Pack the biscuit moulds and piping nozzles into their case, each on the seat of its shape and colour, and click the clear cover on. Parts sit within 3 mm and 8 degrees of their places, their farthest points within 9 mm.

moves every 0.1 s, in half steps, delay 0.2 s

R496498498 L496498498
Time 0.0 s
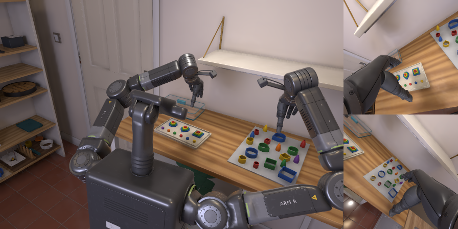C529 R598613438500600500541500591096t515488623i521606624m504606625r487607622l472604602e605614357 L530625507500600500460500408096t515512623i521394624m504394625r487393622l472396602e447608482

hold
Ri501500500r500489501l500498501
R497496500i502500500m501500500r500458494l502476507
Rm502500500r502437467l506446496
Rm502500500r503449447l507439468
Ri501500500r502476456l505461455
Rr501496479l501489465
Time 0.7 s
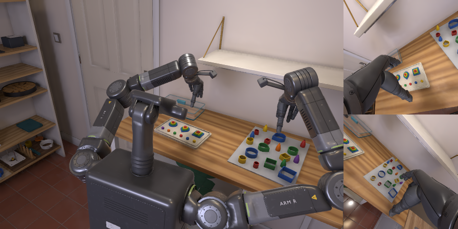C529 R598612438500600500540500591096t515488623i523605624m505606625r488551603l476563606e605614357 L530625507500600500460500408096t515512623i521394624m504394625r487393622l472396602e447608482

Rl500501483
Rr500500498 L497498500
R497500500r500501496l501500497 L497500500
Re502496493 Le500496500
Rr500500498e503488488 L497500500e497488500
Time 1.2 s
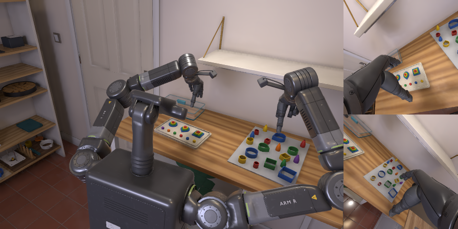C529 R598612438500600500540500591096t515488623i524605624m506606625r490539569l478539561e605614357 L530625507500600500460500408096t515512623i521394624m504394625r487393622l472396602e447608482

Rr500500499e502482483 Le494482499
Re501484484 L496500498e494484499
R496498498e500486487 L497498500e496486498
Re501492492 L497498500e499490498
hold
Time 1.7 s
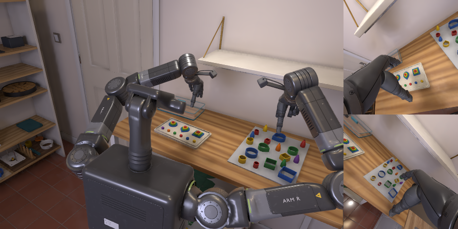C529 R598613437500600500540500591096t515488623i524605624m506606625r490540566l479539560e606610354 L530625507500600500460500408096t515512623i521394624m504394625r487393622l472396602e446605482

hold
hold
hold
hold
hold
B504501507
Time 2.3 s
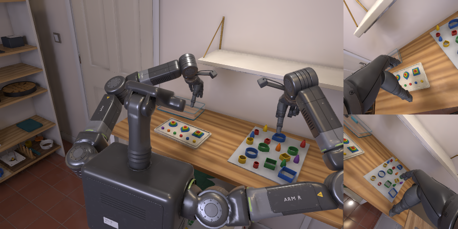C529 R598613437500600500540500591096t515488623i524605624m506606625r490540566l479539560e606609353 L530625507500600500460500408096t515512623i521394624m504394625r487393622l472396602e445604482

B512502522
B522505540
B530507555
B535509564
B537509567
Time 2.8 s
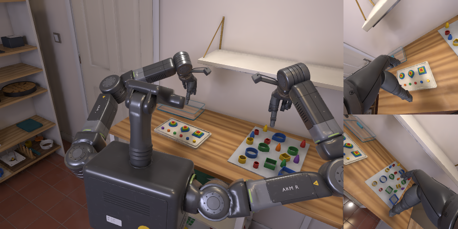C529 R594612452500600501533499594096t515488623i524605624m506606625r490540566l479539560e608609366 L521624515500600501467501406096t515512623i521394624m504394625r487393622l472396602e440604484

B536509564
B531507556
B523505543
B514503526
hold
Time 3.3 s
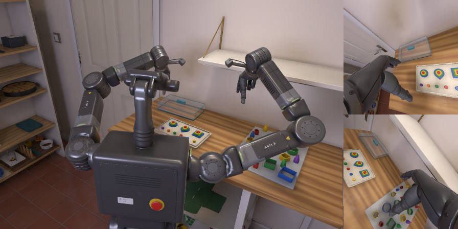C529 R577613498500600499511501599096t515488623i524605624m506606625r490540566l479539560e610609415 L491625543500600499489499401096t515512623i521394624m504394625r487393622l472396602e419604492

hold
hold
hold
hold
hold
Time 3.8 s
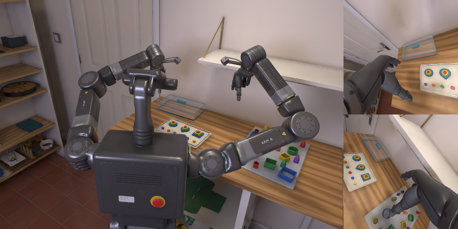C529 R574612500500600500508500600096t515488623i524605624m506606625r490540566l479539560e609609424 L487624544500600500492500400096t515512623i521394624m504394625r487393622l472396602e415604493

hold
hold
hold
R499518498t500504501i500493501m500496500 L478506492
R502542503500498500500t500510501i500487501m500490500 L456518486
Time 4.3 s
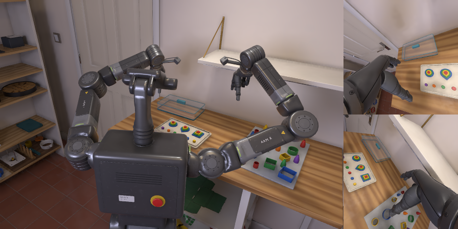C529 R574613502500600500508500600096t515488623i524605624m506606625r490540566l479539560e609609425 L487625545500600500492500400096t515512623i521394624m504394625r487393622l472396602e415604493

R506574505500494500500t500511501i500486501m500488500 L427534478
R511594507500492500500t500513500i500489500m500488500 L407542471
R513616507500492500500t500512500i500489500m500488500 L388550463e384538478
R516628508500490500500t500513500i500489500m500488500 L377556459e376540464
R515636506502488499500t500512500i500495500m500488500 L373560457e374546451
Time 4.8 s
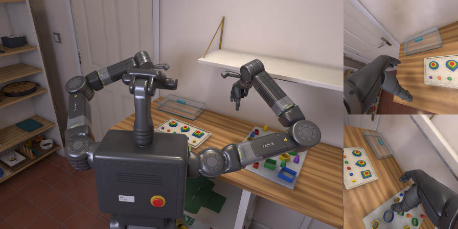C529 R576629503500600500504500600073t515502624i524588626m506592625r490540566l479539560e612617422 L471633540500600500492500400096t515512623i521394624m504394625r487393622l472396602e400609493

R516634508502486499500t500505500i500495500m500495500 L371560458e377548439
R520622510500488500500t500503500m500495500 L371562458
R527600515500490500500t500503500l500500499 L375556460
R540578522500492500500t501516498i499492499m500492498r500500498l500500498 L385554463
R557554534502492499500t500501500i500498500m500499500r500500499l500500499 L399546467
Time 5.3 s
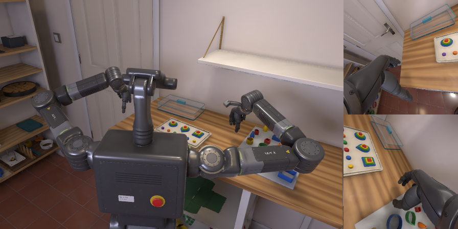C529 R581662506500600499494501600050t515514624i524578626m506579625r490540566l479539560e615631413 L440648530500600500492500400096t515512623i521394624m504394625r487393622l472396602e369621479

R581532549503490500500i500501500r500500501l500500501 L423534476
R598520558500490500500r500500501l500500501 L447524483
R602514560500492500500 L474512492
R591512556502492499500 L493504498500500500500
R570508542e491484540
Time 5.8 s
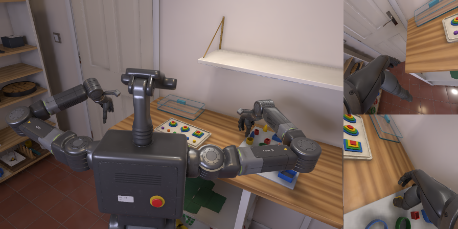C529 R600674517500600499486501599046t515516624i523577625m506577625r490540566l479539560e615632416 L419658523500600500492500400096t515512623i521394624m504394625r487393622l472396602e351630460

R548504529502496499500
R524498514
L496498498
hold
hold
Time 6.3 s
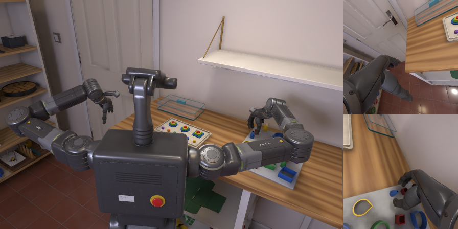C529 R614676526500600500482500598047t515516624i523577625m506577625r490540566l479539560e613629425 L419658523500600500492500400096t515512623i521394624m504394625r487393622l472396602e351630459

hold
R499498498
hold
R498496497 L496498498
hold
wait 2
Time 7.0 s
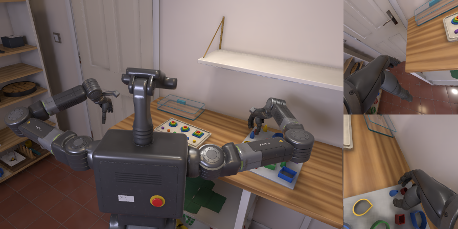C529 R614676525500600500482500598047t515516624i523577625m506577625r490540566l479539560e613629425 L418658523500600500492500400096t515512623i521394624m504394625r487393622l472396602e351630459

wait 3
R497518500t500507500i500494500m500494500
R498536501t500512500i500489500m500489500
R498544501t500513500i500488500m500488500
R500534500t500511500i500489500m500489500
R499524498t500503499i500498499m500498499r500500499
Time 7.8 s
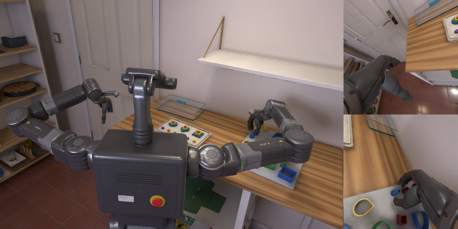C529 R614680525500600500482500598036t515521624i523572626m506572625r490540566l479539560e613630425 L418658523500600500492500400096t515512623i521394624m504394625r487393622l472396602e351631459

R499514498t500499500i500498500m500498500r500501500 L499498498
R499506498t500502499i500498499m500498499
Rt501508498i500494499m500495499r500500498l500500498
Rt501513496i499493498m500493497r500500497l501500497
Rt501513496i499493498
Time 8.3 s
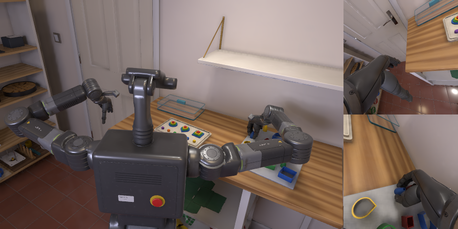C529 R614686526500600500482500598020t515529624i524563625m506563625r490541566l479539560e613631425 L419658523500600500492500400096t515512623i521394624m504394625r487393622l472396602e351631459

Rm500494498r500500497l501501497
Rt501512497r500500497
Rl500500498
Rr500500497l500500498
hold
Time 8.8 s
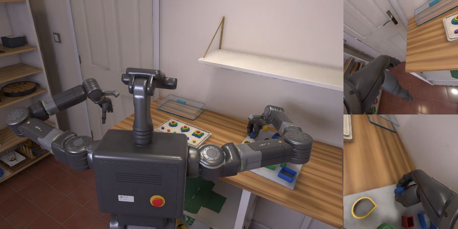C529 R614686526500600500482500598016t515531624i524562625m506562625r490540562l479540555e613631425 L419658523500600500492500400096t515512623i521394624m504394625r487393622l472396602e351630459

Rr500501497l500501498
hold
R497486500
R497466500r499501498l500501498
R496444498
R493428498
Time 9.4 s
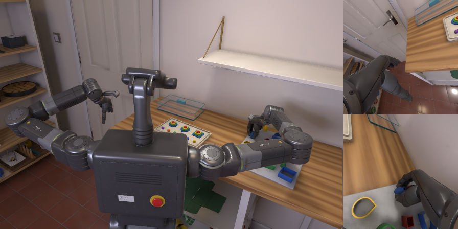C529 R614685526500600500482500598016t515531624i524562625m506562625r490541558l479541552e613631425 L419658523500600500492500400096t515512623i521394624m504394625r487393622l472396602e351630459

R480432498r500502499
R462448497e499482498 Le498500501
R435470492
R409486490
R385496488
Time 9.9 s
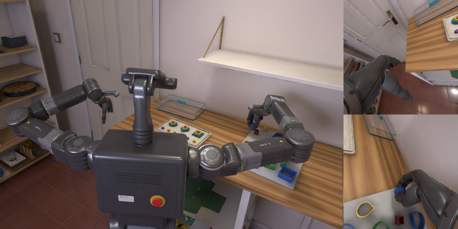C529 R610671525500600500482500598016t515531624i524562625m506562625r490543556l478542551e613628425 L419658523500600500492500400096t515512623i521394624m504394625r487393622l472396602e351630459

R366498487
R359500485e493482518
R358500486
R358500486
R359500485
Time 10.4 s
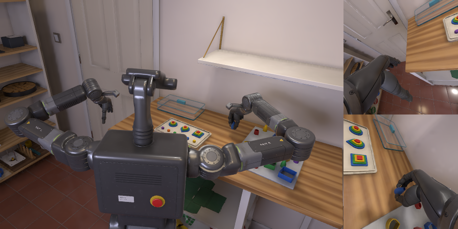C529 R581670522500600500482500598016t515531624i524562625m506562625r490543556l478542551e613626425 L419658523500600500492500400096t515512623i521394624m504394625r487393622l472396602e351631459

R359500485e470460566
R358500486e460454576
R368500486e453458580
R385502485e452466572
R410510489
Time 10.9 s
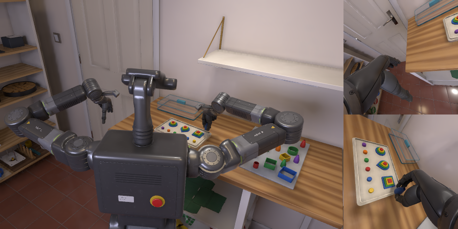C529 R545670519501600500482500598016t515531624i524562625m506562625r490543556l478542551e606617440 L418658523500600500492500400096t515512623i521394624m504394625r487393622l472396602e351631459

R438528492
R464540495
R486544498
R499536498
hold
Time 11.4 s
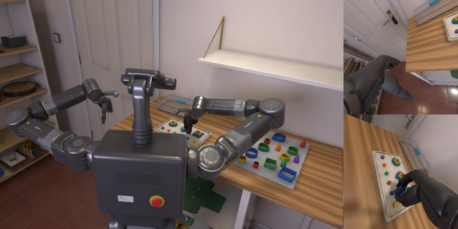C529 R524675517500600500482500598016t515531624i524562625m506562625r490543556l478542551e597613455 L418658523500600500492500400096t515512623i521394624m504394625r487393622l472396602e351631459

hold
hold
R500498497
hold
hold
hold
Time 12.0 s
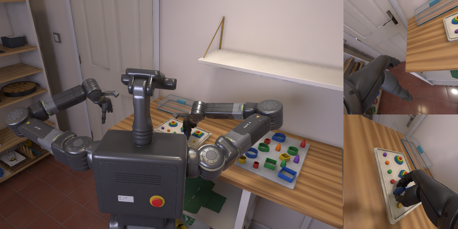C529 R523680517500600500482500598016t515531624i524562625m506562625r490543556l478542551e597615456 L418658523500600500492500400096t515512623i521394624m504394625r487393622l472396602e351631459

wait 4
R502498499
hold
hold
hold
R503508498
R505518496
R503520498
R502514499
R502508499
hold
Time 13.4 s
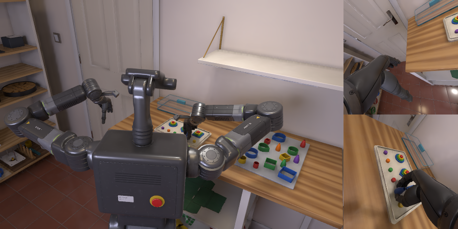C529 R524683517500600500482500598016t515531624i524562625m506562625r490543556l478542551e597617456 L418658523500600500492500400096t515512623i521394624m504394625r487393622l472396602e351631459

hold
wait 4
R500496497t500506499i499497500m500497499
Rt500499500i500499500m500499500e497492500
Ri500501500m500501500
Rt500499500i500502500m500502500
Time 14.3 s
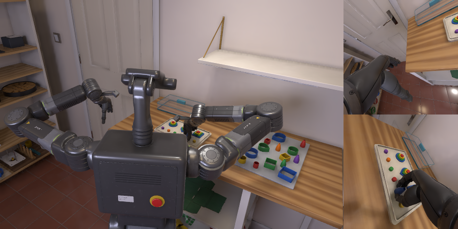C529 R524684517500600500482500598016t515531624i524562625m506562625r490543556l478542551e597618456 L418658523500600500492500400096t515512623i521394624m504394625r487393622l472396602e351631459

Rt500499500i500503500m500503500
R502494499t500498500i500503500m500503500
R500484500t500491500i500508500m500509500r500498504l500499503
R500470500t500488500i500512500m500513500
R500450497r500498507l501498506
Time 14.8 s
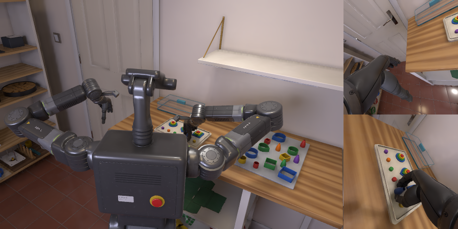C529 R524684517500600500482500598022t515528624i524565625m506565625r490543556l478542551e597617456 L418658523500600500492500400096t515512623i521394624m504394625r487393622l472396602e351631459

R508438497r500500504l500499504
R522440496r500500504l500500503
R541454491r500500502l500500502
R569474487r500500502e537510441
R593488483r500500502e548526422
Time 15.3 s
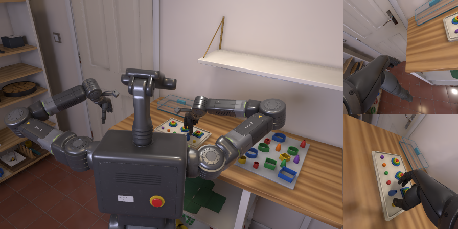C529 R526672517500600500482500598046t515517624i524577625m506578625r490541563l478540557e599613452 L418658523500600500492500400096t515512623i521394624m504394625r487393622l472396602e351631459

R617498478l501500501e552544407
R633502475r500499501e549554396
R640502475r500499501
R638500476l500500501
R638500476
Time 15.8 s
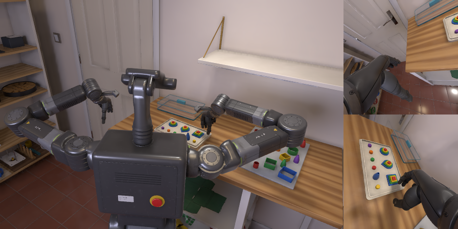C529 R550669512500600500482500598046t515516624i524577625m506578625r490541566l479540559e610621431 L418658523500600500492500400096t515512623i521394624m504394625r487393622l472396602e351631459

R638502476
R638502476
R638502476499500498500
R637500477
R635500479
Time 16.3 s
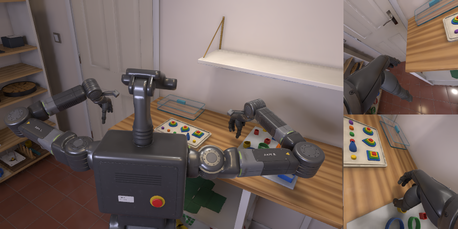C529 R586670506499600500482500598046t515516624i524577625m506578625r490540566l479539560e615635410 L418658523500600500492500400096t515512623i521394624m504394625r487393622l472396602e351631459

R637504477
R634506477
R619512481
R602518484
R574520488
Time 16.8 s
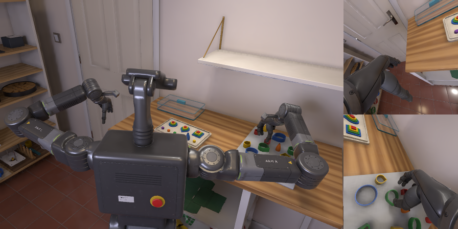C529 R621671500499600500482500598046t515516624i524577625m506578625r490540566l479539560e615639403 L419658523500600500492500400096t515512623i521394624m504394625r487393622l472396602e351631459

R551518491
R525508496
hold
hold
hold
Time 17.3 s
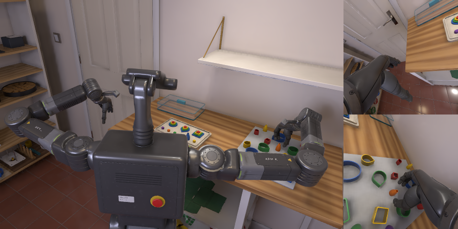C529 R640676498500600500482500598046t515516624i524577625m506578625r490540566l479539560e615638405 L419658523500600500492500400096t515512623i521394624m504394625r487393622l472396602e351631459

hold
hold
R496496501
hold
R496498501
hold
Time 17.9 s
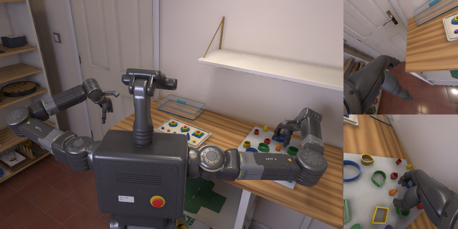C529 R640676498500600500482500598046t515516624i524577625m506578625r490540566l479539560e615637405 L419658523500600500492500400096t515512623i521394624m504394625r487393622l472396602e351631459

hold
hold
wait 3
R497516500t500505500i500494500m500494500
R496534501t500511500i500489500m500489500
R496542501t500511500i500488500m500488500
